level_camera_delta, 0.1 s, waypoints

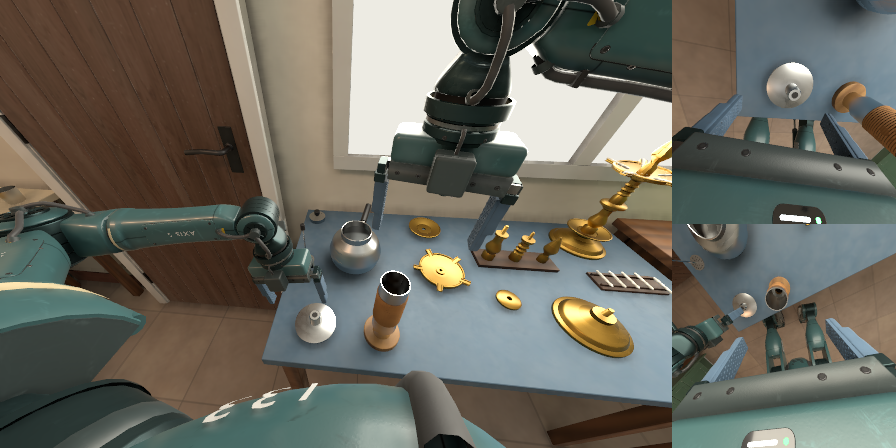R 114 192 217, 0 100 0, 94 0 -33, 110. L -85 435 269, 20 98 -7, 97 -20 -11, 110. Base. Camera 549, 0 65 76, 100 0 0

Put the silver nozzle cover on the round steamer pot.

R500500500 L511505496503506503500 B500501500
